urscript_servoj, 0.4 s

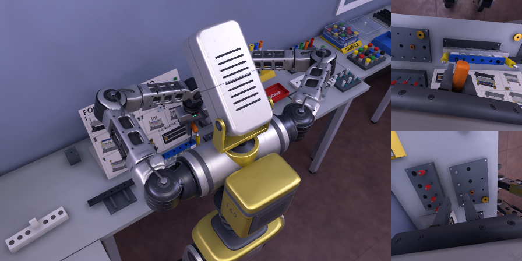R joints 96 64 -106 110 -91 79 -45, 408 -289 172, 0 0 -100, -100 -3 0, 26. L joints 99 5 -104 101 97 -76 87, 346 -52 192, 0 0 -100, 13 99 0, 15. Torso joints 472. Base. Camera -383 428 1216, 54 -37 -76, -53 -84 3
servoj([1.6758, 1.1100, -1.8525, 1.9282, -1.5924, 1.3807, -0.7882]) # right
rq_move(194) # right
servoj([1.7364, 0.0823, -1.8143, 1.7594, 1.6919, -1.3187, 1.5115]) # left
rq_move(220) # left
set_torso([0.472])
set_base([0.000, 0.000, 0.0000])

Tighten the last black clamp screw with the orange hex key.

servoj([1.6731, 1.1093, -1.8540, 1.9266, -1.5948, 1.3773, -0.7884]) # right
servoj([1.6992, 0.1024, -1.7881, 1.7612, 1.6596, -1.3468, 0.5529]) # left
rq_move(255) # left
set_torso([0.474])
